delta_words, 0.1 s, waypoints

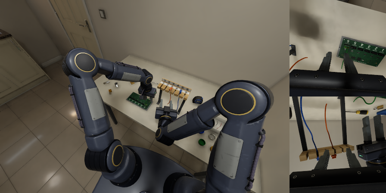R 131 518 375, 18 17 97, -98 0 18, 44. L 28 602 460, 12 99 5, -91 9 40, 32. Camera 734, 0 78 63, 100 0 0

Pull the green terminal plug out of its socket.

R right 0 cw 1 L left 22 down 42 away 14 tipaway 7 cw 8 tipleft 1
